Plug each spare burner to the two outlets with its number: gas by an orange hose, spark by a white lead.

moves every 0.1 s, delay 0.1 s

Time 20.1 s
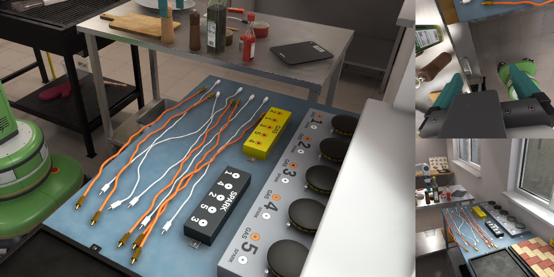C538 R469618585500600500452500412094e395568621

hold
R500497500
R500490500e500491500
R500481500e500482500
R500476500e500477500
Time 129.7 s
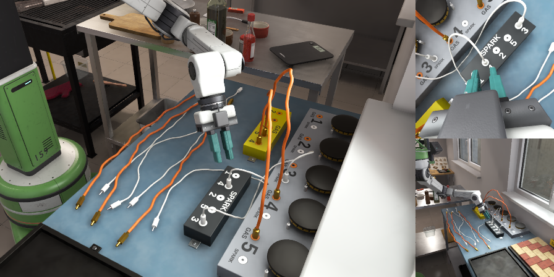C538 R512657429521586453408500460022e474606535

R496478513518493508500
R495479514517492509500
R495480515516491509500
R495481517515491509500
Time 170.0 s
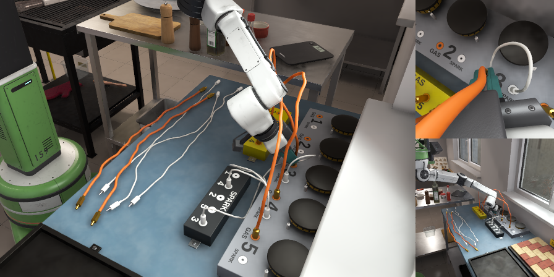C538 R560668441561579513521500402013e495576496

R498509500
R497512500500500500500
R497513500
R497513500
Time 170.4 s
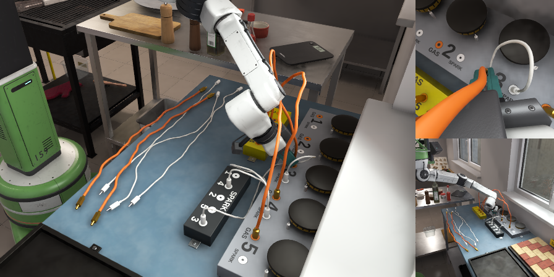C538 R560670441562577513521499402013e494577495

R496515500500501501500
hold
R496515500
R496515500499500504500
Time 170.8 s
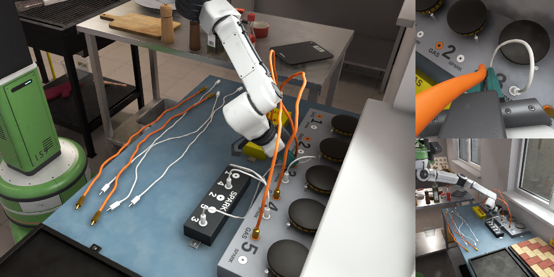C538 R560670441565575513521499402013e494577495

hold
hold
R497506500500501506500e500499499
R498499500500501507500
R499497500
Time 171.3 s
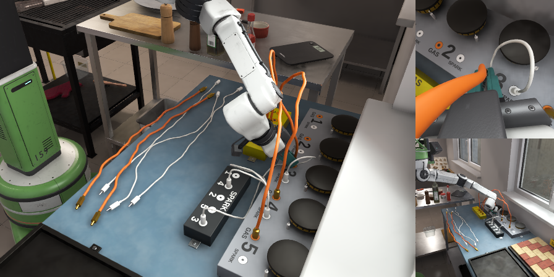C538 R560670441564576513521499402013e494577495

hold
hold
hold
hold
R499497500500500500510
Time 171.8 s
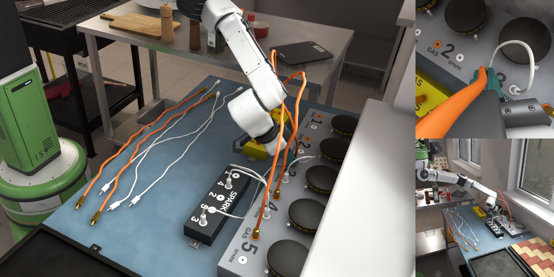C538 R560670441560579513521500402013e494576495

hold
hold
hold
hold
hold
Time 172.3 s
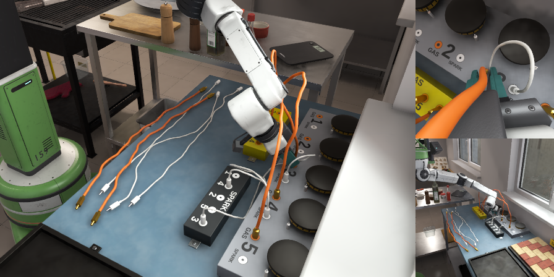C538 R560669441560579513521500402023e494576496

R500501500
hold
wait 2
R493489500
R486478499
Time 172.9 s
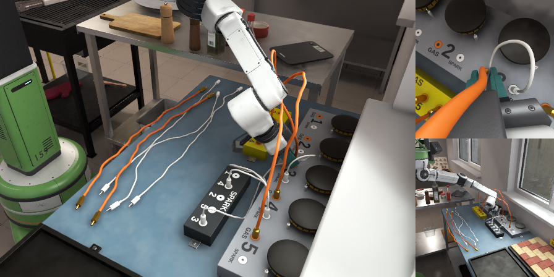C538 R560669441560579513521500402023e494576495

R480468501499500504500
R475466502498501509500e508473525
R472466506497503514500e507473530
R468470508497505517497e504479534
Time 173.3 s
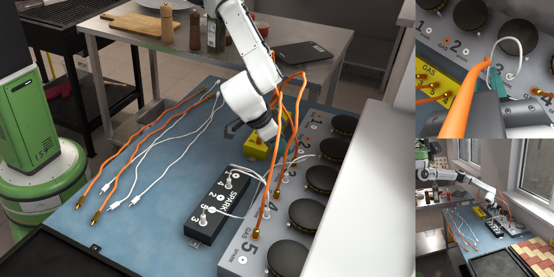C538 R552658441555583511520500402023e497568503

R466474511497506519500e502485533
R465477513498507520500e499489534
R463481516498507520500e498492531
R462484517498508519500
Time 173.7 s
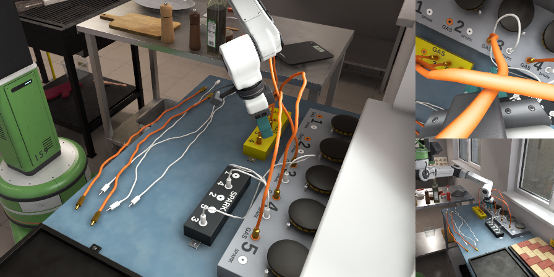C538 R538647446534594504512500401023e498560517

R461488519499509518500
R461490521500510518500
R460494522501511518500e493502526
R461496523501512517500e493502523
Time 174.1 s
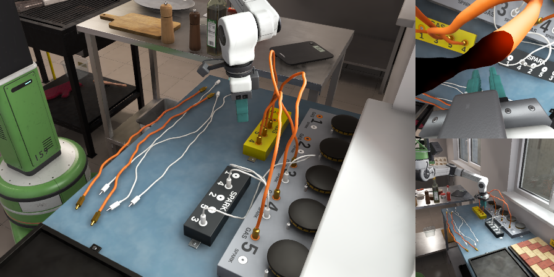C538 R522641453509600500499500400020e496559530

R461498524502513516500e493504520
R462500525502513516500e493506518
R463500525503513515500e494505515
R465500527504514514500e495502513
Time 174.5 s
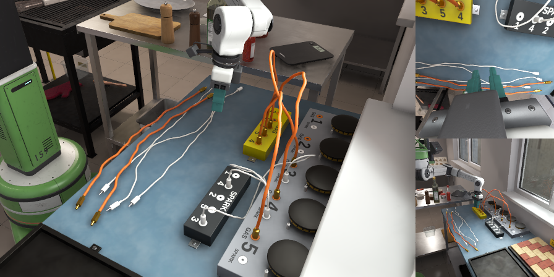C538 R506640463486599503481500402020e493561539

R468500529504515513500
R471500531505515512500
R475500533505516512500
R479500535505517511500
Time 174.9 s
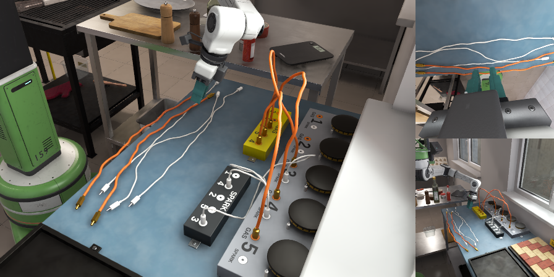C538 R493640475470595513461500408020e491562544

R485500537506517509500
R491500538506517508500
R498499538506517508500e495500510
R505499538506517507500e496501507
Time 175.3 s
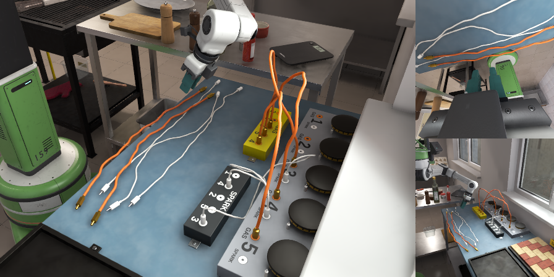C538 R486640488463589526442500418020e489561549

R510500536507518506500e498500504
R515500534507519505500e499498503
R518500531506518504500e499500502
R520500529506518503500e499500502
